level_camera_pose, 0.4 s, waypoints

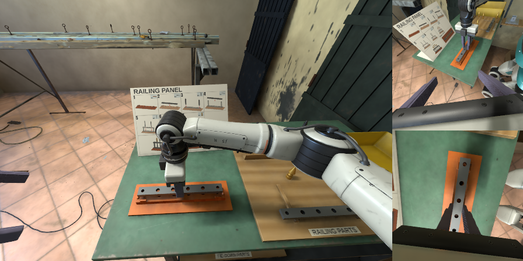R -53 467 272, 1 100 0, 5 0 -100, 28. L -353 295 144, 56 71 43, 61 0 -79, 128. Base. Camera 525, 0 63 78, 100 0 0
R487617318501600500505500400028 L412574286556571543561500421128 B500500500

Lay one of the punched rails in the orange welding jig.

R487617318500600500505500400000
